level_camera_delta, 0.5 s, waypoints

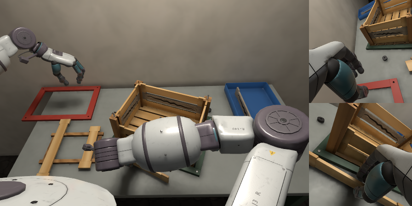R -109 716 399, 0 100 -1, 49 1 87, 22, tips 22 37 153, 30 80 154, 6 78 154. L -407 566 727, 0 100 -1, -95 0 -32, 35, tips 22 -31 153, 30 -86 154, 6 -85 154. Base. Camera 764, -2 71 71, 100 3 0

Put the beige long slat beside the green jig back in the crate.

R500511499500500500485t499507500i500492500m500490500 L500500500500500500499t500500500i500500500m500500500 B500500500
